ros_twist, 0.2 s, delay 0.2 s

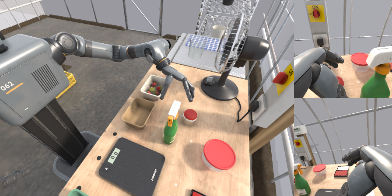R 472 -228 1164, 25 75 -61, 97 -16 20, 96, tips 17 -13 122, 29 106 124, 6 107 125, -18 107 121. L 632 228 1038, 22 -56 -80, -97 -21 -12, 96, tips 17 13 122, 29 -106 123, 6 -107 125, -18 -107 121. Camera 699 -190 1484, -29 61 -74, 91 41 -2

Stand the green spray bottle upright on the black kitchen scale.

right_twist: {linear: {x: 0.000, y: 0.000, z: 0.000}, angular: {x: 0.00, y: 0.00, z: 0.00}}
right_gripper: {position: 0.096}
right_thumb: {thumb_x: 0.000, thumb_y: 0.000, thumb_z: 0.000}
right_index: {index_x: 0.000, index_y: 0.000, index_z: 0.000}
right_middle: {middle_x: 0.000, middle_y: 0.000, middle_z: 0.000}
right_ring: {ring_x: 0.000, ring_y: 0.000, ring_z: 0.000}
left_twist: {linear: {x: 0.026, y: -0.112, z: -0.100}, angular: {x: 0.00, y: 0.00, z: 0.00}}
left_gripper: {position: 0.096}
left_thumb: {thumb_x: 0.000, thumb_y: 0.000, thumb_z: 0.000}
left_index: {index_x: 0.000, index_y: 0.000, index_z: 0.000}
left_middle: {middle_x: 0.000, middle_y: 0.000, middle_z: 0.000}
left_ring: {ring_x: 0.000, ring_y: 0.000, ring_z: 0.000}
